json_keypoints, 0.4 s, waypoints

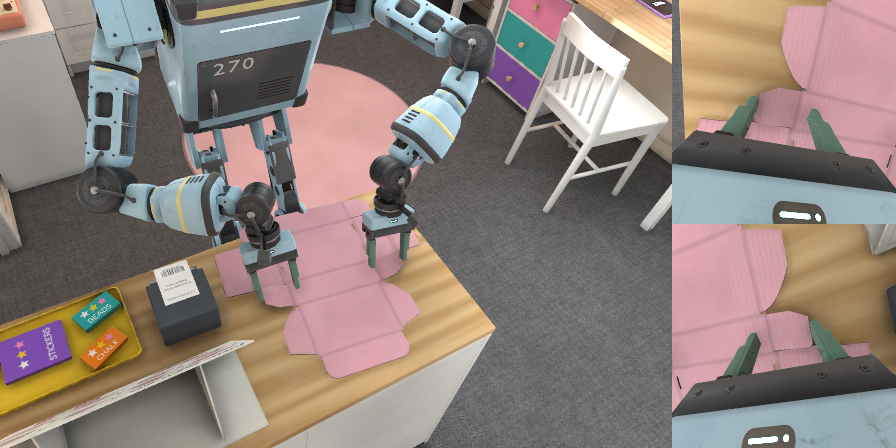R 505 -112 32, 42 5 -91, -8 -99 -9, 71. L 530 150 32, 40 -10 -91, -8 -99 8, 71. Base. Camera 1114 -348 1034, -55 33 -77, 44 90 7
{"right": {"points": [455.4, -117.3, 140.8, 508.8, -66.4, 35.8, 502.0, -156.6, 27.9]}, "left": {"points": [482.2, 162.7, 141.7, 525.8, 105.3, 35.6, 533.5, 195.3, 28.7]}, "base": [0.0, 0.0, 0.000]}

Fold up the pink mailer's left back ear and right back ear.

{"right": {"points": [468.6, -119.2, 140.5, 527.9, -75.0, 35.9, 511.0, -163.0, 27.7]}, "left": {"points": [526.8, 151.8, 142.5, 563.7, 89.1, 37.0, 581.7, 176.6, 29.4]}, "base": [-0.1, -0.1, 0.000]}
